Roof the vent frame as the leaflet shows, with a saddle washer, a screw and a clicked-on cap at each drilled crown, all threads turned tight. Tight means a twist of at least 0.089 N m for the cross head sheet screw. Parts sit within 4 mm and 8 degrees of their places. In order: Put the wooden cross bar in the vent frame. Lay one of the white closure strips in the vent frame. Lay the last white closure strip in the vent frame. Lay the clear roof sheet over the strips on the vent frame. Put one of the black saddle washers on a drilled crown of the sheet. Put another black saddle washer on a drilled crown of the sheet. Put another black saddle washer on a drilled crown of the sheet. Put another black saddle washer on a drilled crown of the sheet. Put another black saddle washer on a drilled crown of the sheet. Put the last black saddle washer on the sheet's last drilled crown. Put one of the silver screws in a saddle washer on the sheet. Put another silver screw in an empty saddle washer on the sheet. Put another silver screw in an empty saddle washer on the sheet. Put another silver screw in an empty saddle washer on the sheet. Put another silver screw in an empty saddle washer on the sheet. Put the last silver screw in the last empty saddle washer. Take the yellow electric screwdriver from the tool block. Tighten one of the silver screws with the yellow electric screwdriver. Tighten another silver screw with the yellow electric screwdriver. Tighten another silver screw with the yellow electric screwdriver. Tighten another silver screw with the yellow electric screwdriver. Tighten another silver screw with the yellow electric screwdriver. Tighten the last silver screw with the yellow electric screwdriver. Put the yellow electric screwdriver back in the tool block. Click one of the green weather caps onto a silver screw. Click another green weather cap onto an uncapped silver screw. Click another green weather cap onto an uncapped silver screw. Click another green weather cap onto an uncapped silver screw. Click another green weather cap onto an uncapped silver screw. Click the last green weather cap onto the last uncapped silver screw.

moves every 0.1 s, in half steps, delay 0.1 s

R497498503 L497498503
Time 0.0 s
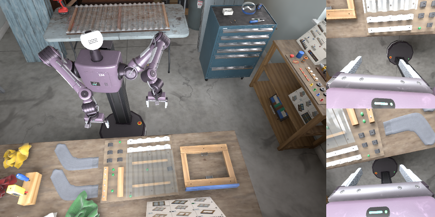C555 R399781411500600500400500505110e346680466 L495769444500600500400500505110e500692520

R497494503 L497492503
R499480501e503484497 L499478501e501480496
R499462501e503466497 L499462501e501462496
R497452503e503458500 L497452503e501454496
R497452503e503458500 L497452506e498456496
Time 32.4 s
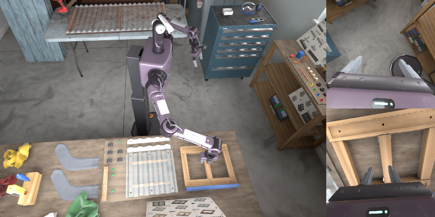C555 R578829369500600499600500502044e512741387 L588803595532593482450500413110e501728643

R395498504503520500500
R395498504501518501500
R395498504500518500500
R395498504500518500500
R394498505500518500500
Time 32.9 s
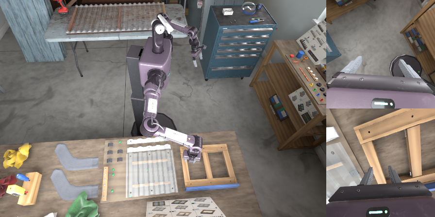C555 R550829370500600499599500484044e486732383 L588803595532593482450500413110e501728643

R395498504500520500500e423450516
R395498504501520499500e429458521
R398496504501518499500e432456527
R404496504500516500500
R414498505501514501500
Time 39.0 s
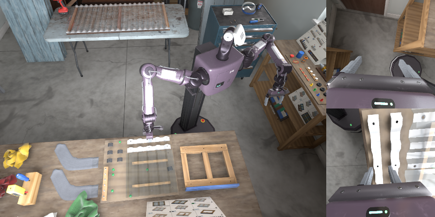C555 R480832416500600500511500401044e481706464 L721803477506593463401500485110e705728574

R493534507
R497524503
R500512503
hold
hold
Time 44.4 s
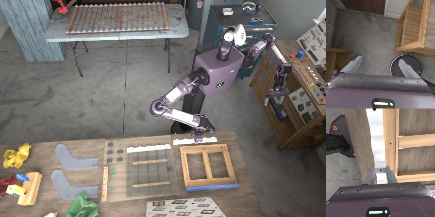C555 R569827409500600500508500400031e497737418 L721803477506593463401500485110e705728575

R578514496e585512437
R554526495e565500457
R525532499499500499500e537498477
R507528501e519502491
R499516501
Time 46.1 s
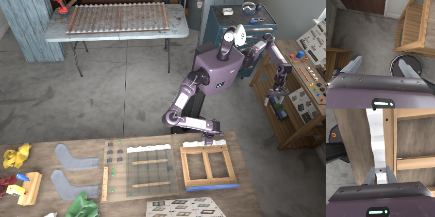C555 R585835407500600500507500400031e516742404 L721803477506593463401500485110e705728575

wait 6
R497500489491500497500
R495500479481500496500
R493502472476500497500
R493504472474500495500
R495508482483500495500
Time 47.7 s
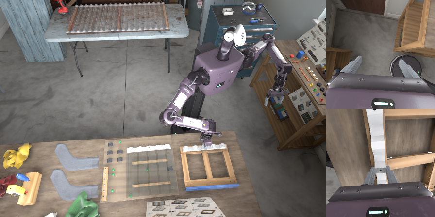C555 R584837400504598481507481402031e512742406 L721803477506593463401500485110e705728575

R496502502500500503500
R497504503499500504500
R499504501499500504500
R499504504
R499500504501500501500
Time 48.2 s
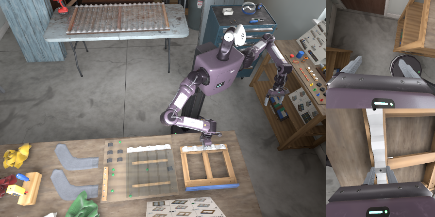C555 R584839400502598480507480402031e513743405 L721803477506593463401500485110e705728575

R497500506503500500500
R500500503508500500500
R499502501516500501500
R499502501517500502500
R497502500516500501500
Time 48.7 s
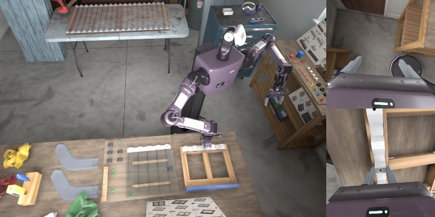C555 R584839401501599487507487401031e514743405 L721803477506593463401500485110e705728575

R499504499516500501500
R499502499513500501500
R500500500507500501500
hold
hold
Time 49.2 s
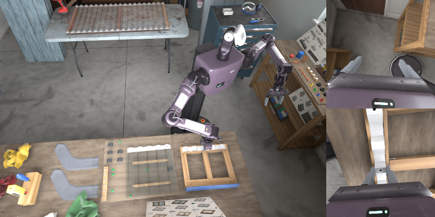C555 R584840400500600500507500400031e516743404 L721803477506593463401500485110e705728575

hold
R497500500500500500510
R497500500500500500509
hold
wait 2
R499498501
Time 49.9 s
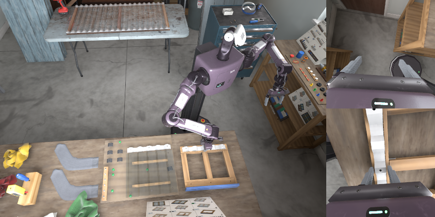C555 R584840400500600500507500400040e516743404 L721803477506593463401500485110e705728575

hold
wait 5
R499488501
R497472500500500500503
R494454500
R485446502
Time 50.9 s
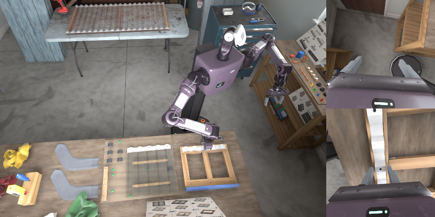C555 R584836400500600500507500400040e514741404 L721803477506593463401500485110e705728575

R449464502500500497500
R414486502500498494500
R395498504501498493500
R394498503501500493500
R397500502501500493500
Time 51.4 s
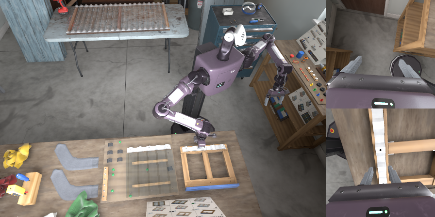C555 R568829400503600500508500400043e498735416 L721803477506593463401500485110e705728575

R398500501500500494500
R397500502500500494500
R397498502500498494500e461470586
R397498502501498493500
R398498501501500493500
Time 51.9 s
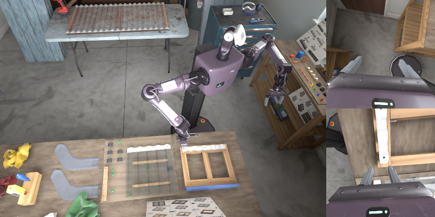C555 R539829401509600500509500400043e483725441 L721803477506593463401500485110e705728575

R394500503501500496500
R397500502500500494500
R398500501500500494500e493488546
R397498502500498494500
R397498502500498494500
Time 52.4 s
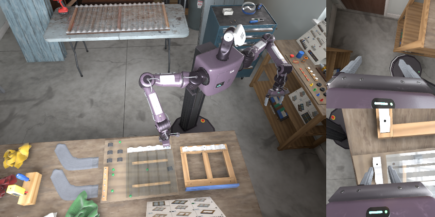C555 R508829401515599501509500400043e479718459 L721803477506593463401500485110e705728575

R398500504501500496500
R408508502501500496500
R422518501500500494500
R446530502
R468538503
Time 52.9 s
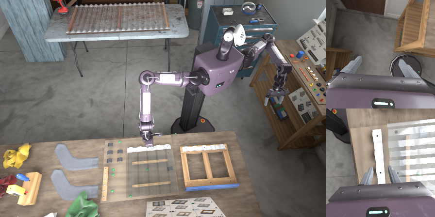C555 R485831401520598502510500401043e479717458 L721803477506593463401500485110e705728574

R486536503
R496528502
R500516503
hold
R500498503
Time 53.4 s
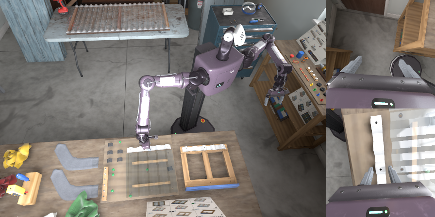C555 R481840401521598502510500401043e479719453 L721803477506593463401500485110e705728575

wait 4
R501498501
hold
hold
R500500503
hold
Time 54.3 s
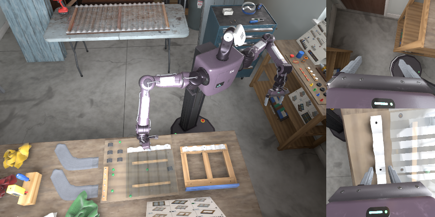C555 R481840401520598502510500401043e479719453 L721803477506593463401500485110e705728575

R500502503
R497506503
R497510503
R499514501
R501514501
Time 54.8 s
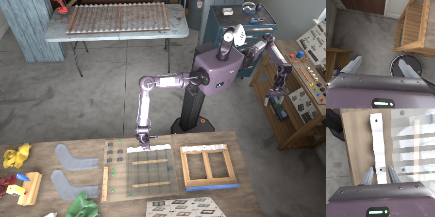C555 R481842401520598502510500401043e480720453 L721803477506593463401500485110e705728574

R500512503
R499508501500500500500
hold
R500500503
R500498503500500500460
R500498503500500500460
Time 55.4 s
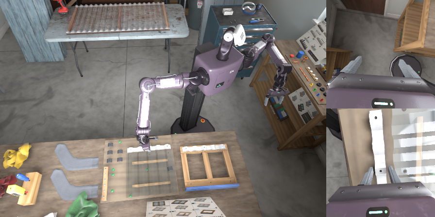C555 R481844401521598502510500401043e480721451 L721803477506593463401500485110e705728575

R500498503500500500460
hold
R501500501500500500467
hold
hold
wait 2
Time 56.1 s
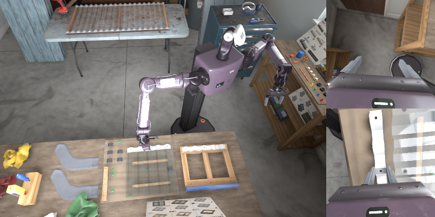C555 R481844401521598502510500401031e480721450 L721803477506593463401500485110e705728574

hold
R499488501e496500513
R499474501
R500456503
R504442501
R524434492
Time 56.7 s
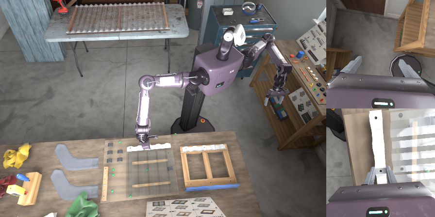C555 R481836401520598502510500401031e479718456 L721803477506593463401500485110e705728575

R546440480
R568464468
R583488457
R590498453
R592498454e506528459
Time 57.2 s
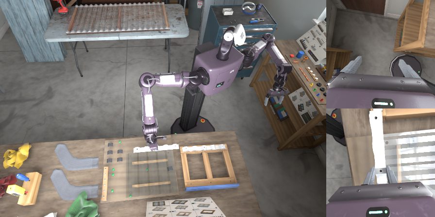C555 R497827393520598502510500401031e479718455 L721803477506593463401500485110e705728574

R592498457499502499500
R590498458
R589498457
R592498454
R592498454
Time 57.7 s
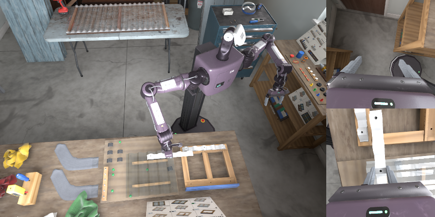C555 R525827379521598502509500400031e484726438 L721803477506593463401500485110e705728575

R590500456
R589498457
R590498458500502500500
R590498456
R590498456
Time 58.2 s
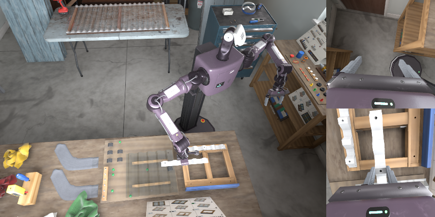C555 R550827366521598502508500400031e495733420 L721803477506593463401500485110e705728575

R590498456
R589498457e567516439
R590498456e574510441
R590498456
R588498459
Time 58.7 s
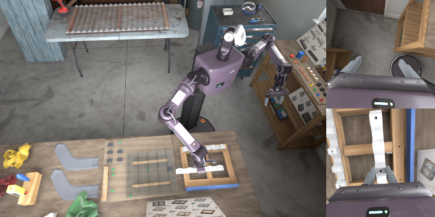C555 R573828354521598502508500400031e509736407 L721803477506593463401500485110e705728575

R583500460
R565512468497502500500
R543526480
R519530491
R506526497
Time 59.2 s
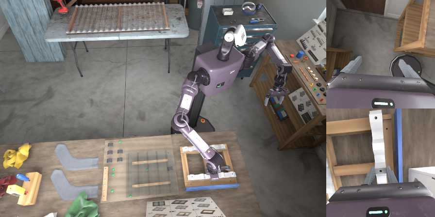C555 R591832346520598501508500400031e528740398 L721803477506593463401500485110e704728575

R499514501
hold
R499498501
hold
hold
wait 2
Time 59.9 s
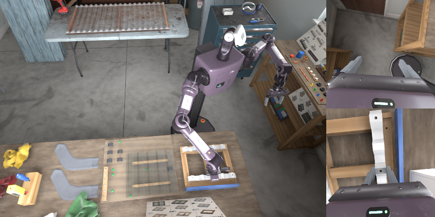C555 R591834346521598501508499400031e530742397 L721803477506593463401500485110e704728575

hold
hold
hold
R496498502
hold
R499498501
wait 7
R495500490493500499500
